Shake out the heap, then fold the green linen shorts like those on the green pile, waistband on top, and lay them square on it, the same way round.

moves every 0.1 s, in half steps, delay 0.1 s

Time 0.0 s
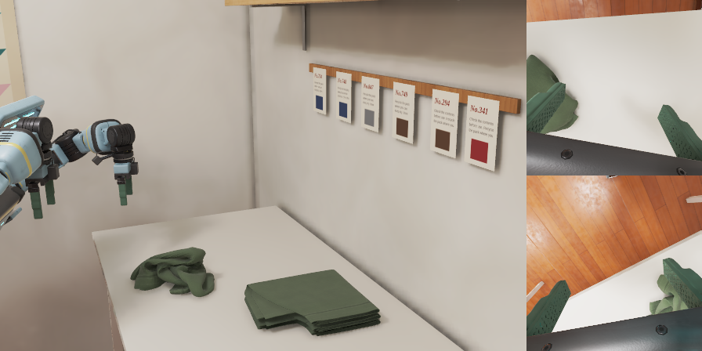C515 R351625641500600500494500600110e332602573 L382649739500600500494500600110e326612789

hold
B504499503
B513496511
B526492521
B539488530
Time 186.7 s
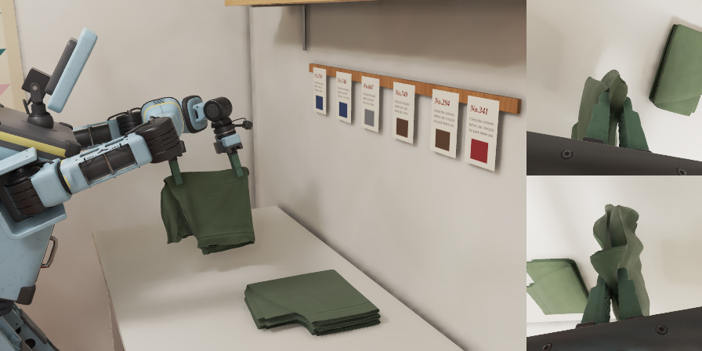C515 R432625698520598492467514593010e433576626 L478625714527596489533480408012e392589745

hold
hold
B501499500
B502496500
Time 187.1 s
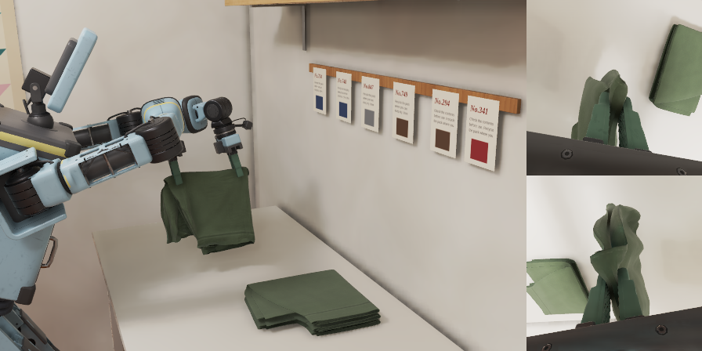C515 R432625698520598492467514593010e433576626 L478625714527596489533480408012e392589745

B503493500
B505489500
B506486500
B508483500
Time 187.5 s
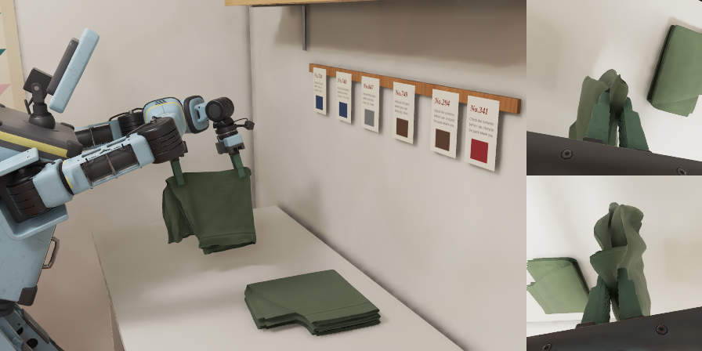C515 R435625696520598492467514593010e435576624 L480625712527596488533480408012e394589743

B509480500
B510477500
B511474500
B513472500
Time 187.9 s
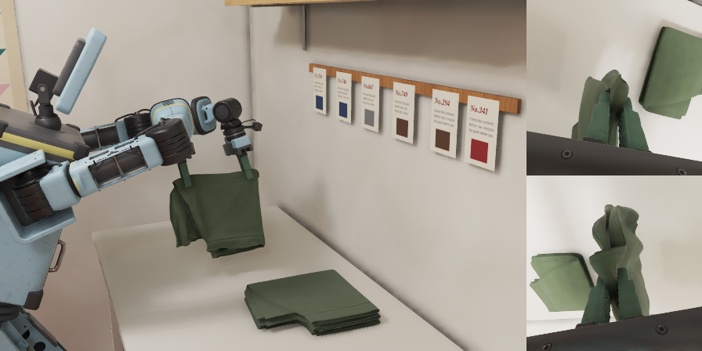C515 R441625689520598492467514593010e442576617 L487625706527596488533480408012e400589736

B514470500
B515468500
B515466500
B516465500
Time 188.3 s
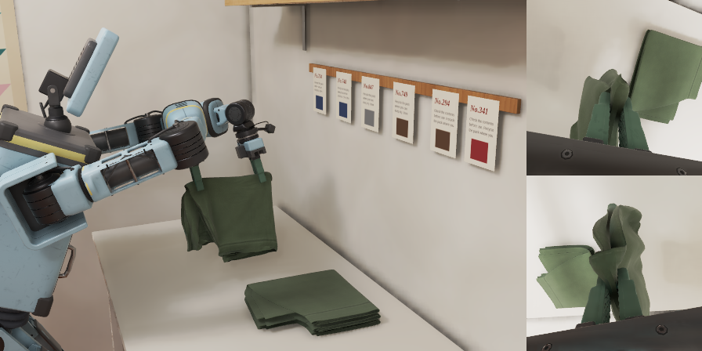C515 R452625679520598492467514593010e452576607 L497625695527596489533480408012e411589726

B517464500
B517462500
B517461500
B517462500
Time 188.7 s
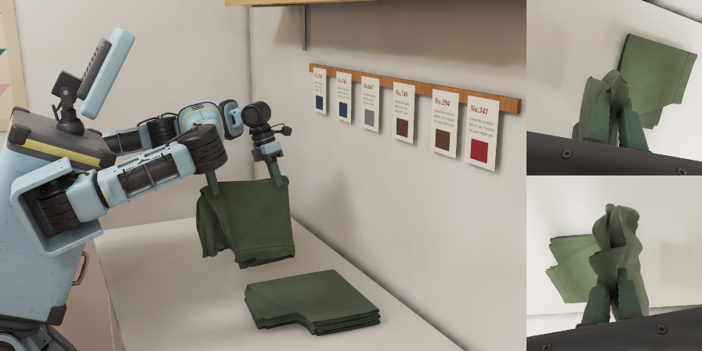C515 R464625667520598492467514593010e465576595 L510625683527596489533480408012e423589713

B517462499
B518462500
B518462500
B517462500
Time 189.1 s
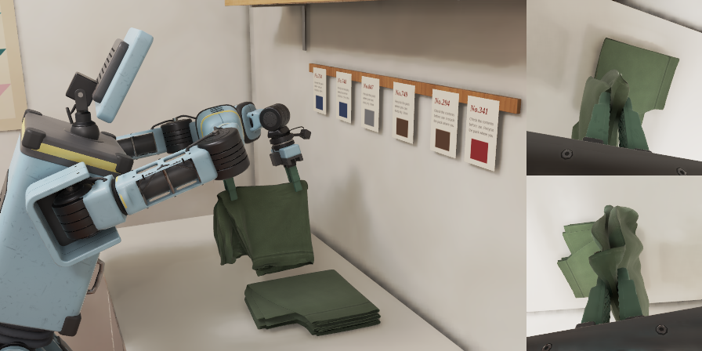C515 R477625653520598492467514593010e478576581 L523625669527596489533480408012e437589700

B516463500
B516465500
B515467500
B514469500
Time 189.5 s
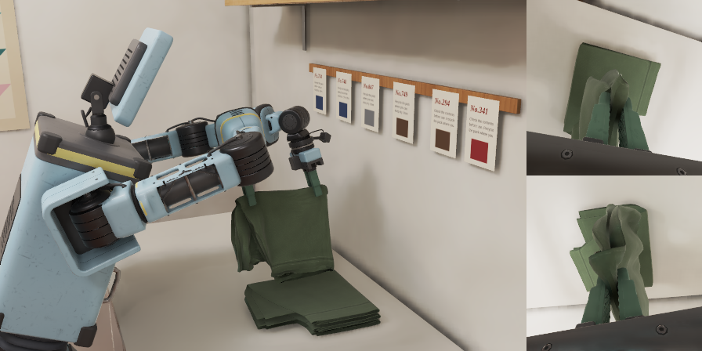C515 R490625641520598492467514593010e491576569 L536625657527596489533480408012e449589687

B513471500
B512473500
B511475500
B510478500
